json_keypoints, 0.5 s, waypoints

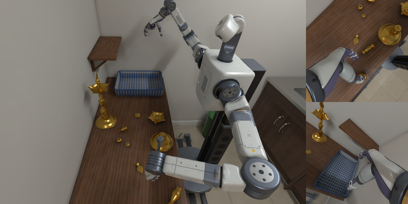R 393 -486 1321, 0 0 -100, 100 0 0, 96, tips 15 -12 123, 24 105 124, 6 106 125, -10 40 66, -21 39 60. L 382 391 965, -62 -11 -78, -75 35 55, 65, tips 15 -7 124, 24 -87 125, 7 -87 126, -10 -40 66, -22 -40 59. Base. Camera 476 770 1721, -6 -76 -64, -100 5 4
{"right": {"points": [392.7, -485.6, 1440.9, 334.7, -485.6, 1320.9, 450.7, -485.6, 1320.9], "thumb": [15.1, -12.3, 123.0], "index": [23.9, 105.4, 124.4], "middle": [6.1, 106.3, 125.3], "ring": [-9.6, 39.7, 66.3], "little": [-21.2, 38.9, 59.8]}, "left": {"points": [456.1, 403.2, 1058.6, 349.7, 405.5, 988.9, 413.4, 375.6, 942.0], "thumb": [14.9, -7.2, 124.4], "index": [23.8, -86.5, 125.4], "middle": [6.8, -86.9, 125.6], "ring": [-9.9, -40.3, 65.9], "little": [-21.6, -39.5, 59.3]}, "base": [0.0, 0.0, 0.000]}

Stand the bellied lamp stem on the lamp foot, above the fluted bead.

{"right": {"points": [392.8, -485.7, 1440.8, 334.8, -485.8, 1320.8, 450.8, -485.8, 1320.8], "thumb": [14.9, -12.0, 123.1], "index": [23.6, 105.5, 124.3], "ring": [-9.6, 39.9, 66.4], "little": [-21.0, 38.9, 59.7]}, "left": {"points": [449.2, 471.6, 1008.1, 335.7, 422.0, 978.9, 382.1, 429.9, 908.3], "thumb": [15.0, -6.9, 124.4], "index": [23.8, -86.7, 125.4], "middle": [6.8, -87.0, 125.6], "ring": [-10.0, -40.4, 64.5], "little": [-21.4, -39.5, 59.4]}, "base": [0.0, 0.5, 0.000]}
